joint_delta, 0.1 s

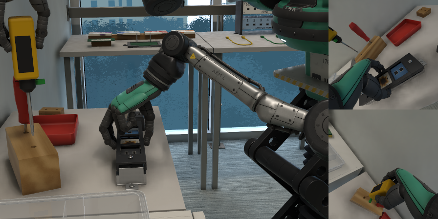R joints 85 7 -53 63 39 -86 35, 663 -8 269, -1 0 -100, 99 11 -1, 35, tips 19 21 124, 20 72 126, 3 70 125, -12 69 121, -28 67 109. L joints 36 13 -52 107 8 -86 42, 467 -42 47, -1 0 -100, -97 24 1, 51, tips 15 -14 124, 24 -80 125, 6 -80 125, -10 -42 56, -22 -42 51. Torso joints 259. Base. Camera 690 822 394, -31 -90 -30, -94 33 -1

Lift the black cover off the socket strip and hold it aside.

R501501500502500498501485t501539485i500476493m501488496r501496499l500500500 L500500500503500498500485t501480497i499510499m500512498r500500500l501501501 B500500500
